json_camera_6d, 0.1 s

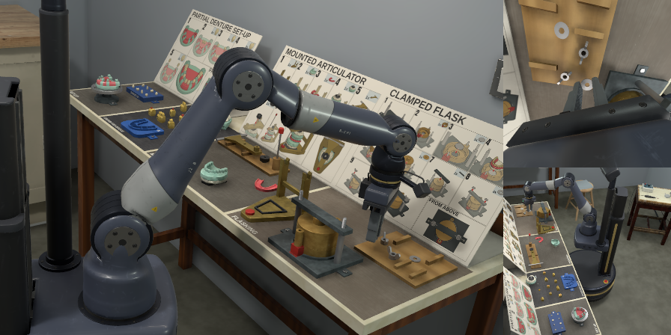R 260 140 1337, -11 91 40, -44 32 -84, 21. Base. Camera 690, 10 -91 -41
{"arm": {"position": [0.260, 0.140, 1.337], "rotation": [0.891, 0.268, -0.367, -0.442, 0.321, -0.838], "gripper": 0.021}, "base": [0.000, 0.000, 0.000]}

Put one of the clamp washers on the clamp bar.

{"arm": {"position": [0.261, 0.138, 1.337], "rotation": [0.891, 0.269, -0.366, -0.442, 0.321, -0.838], "gripper": 0.000}, "base": [0.000, 0.000, 0.000]}
